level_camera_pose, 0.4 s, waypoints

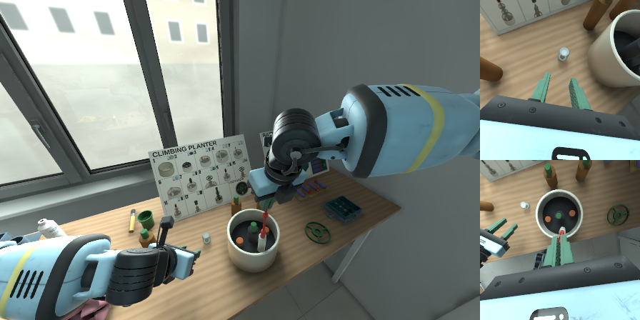R 66 304 289, -10 97 23, 92 0 40, 5. L -149 481 269, 18 77 61, 96 -1 -28, 38. Base. Camera 566, 0 52 86, 100 0 0
R517576322490597523592500540005 L463620317518577561596499472038 B500500500

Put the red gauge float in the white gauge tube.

R517590322490597523592500540000
